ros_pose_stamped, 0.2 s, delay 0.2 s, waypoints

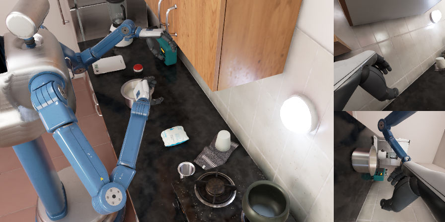R 585 -65 213, 78 39 -49, -29 92 26, 71, tips 22 21 177, 30 116 178, 6 110 178, -18 111 173, -39 124 155. L 748 187 273, 40 -47 -79, -77 30 -57, 69, tips 22 -21 177, 30 -112 178, 6 -110 178, -18 -111 173, -39 -124 155. Camera 183 -1382 1406, 24 68 -70, 93 -36 -3
right_pose: {position: {x: 0.5853, y: -0.0650, z: 0.2133}, orientation: {x: -0.069, y: 0.859, z: 0.187, w: 0.471}}
right_gripper: {position: 0.0707}
right_thumb: {thumb_x: 0.0216, thumb_y: 0.0211, thumb_z: 0.1767}
right_index: {index_x: 0.0295, index_y: 0.1161, index_z: 0.1783}
right_middle: {middle_x: 0.0058, middle_y: 0.1102, middle_z: 0.1779}
right_ring: {ring_x: -0.0176, ring_y: 0.1109, ring_z: 0.1727}
right_little: {little_x: -0.0390, little_y: 0.1237, little_z: 0.1554}
left_pose: {position: {x: 0.7484, y: 0.1866, z: 0.2734}, orientation: {x: -0.494, y: 0.806, z: -0.323, w: 0.047}}
left_gripper: {position: 0.0686}
left_thumb: {thumb_x: 0.0216, thumb_y: -0.0213, thumb_z: 0.1768}
left_index: {index_x: 0.0296, index_y: -0.1123, index_z: 0.1784}
left_middle: {middle_x: 0.0058, middle_y: -0.1101, middle_z: 0.1779}
left_ring: {ring_x: -0.0176, ring_y: -0.1109, ring_z: 0.1726}
left_little: {little_x: -0.0390, little_y: -0.1243, little_z: 0.1554}

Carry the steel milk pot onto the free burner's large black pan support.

right_pose: {position: {x: 0.5738, y: -0.0449, z: 0.1986}, orientation: {x: -0.062, y: 0.850, z: 0.202, w: 0.483}}
right_gripper: {position: 0.0470}
right_thumb: {thumb_x: 0.0215, thumb_y: 0.0313, thumb_z: 0.1768}
right_index: {index_x: 0.0295, index_y: 0.1017, index_z: 0.1784}
right_middle: {middle_x: 0.0058, middle_y: 0.1001, middle_z: 0.1779}
right_ring: {ring_x: -0.0176, ring_y: 0.1005, ring_z: 0.1727}
right_little: {little_x: -0.0390, little_y: 0.1068, little_z: 0.1552}
left_pose: {position: {x: 0.7027, y: 0.2115, z: 0.2490}, orientation: {x: -0.436, y: 0.838, z: -0.293, w: 0.148}}
left_gripper: {position: 0.0462}
left_thumb: {thumb_x: 0.0216, thumb_y: -0.0326, thumb_z: 0.1768}
left_index: {index_x: 0.0296, index_y: -0.1003, index_z: 0.1784}
left_middle: {middle_x: 0.0058, middle_y: -0.0995, middle_z: 0.1779}
left_ring: {ring_x: -0.0176, ring_y: -0.1005, ring_z: 0.1726}
left_little: {little_x: -0.0391, little_y: -0.1078, little_z: 0.1554}
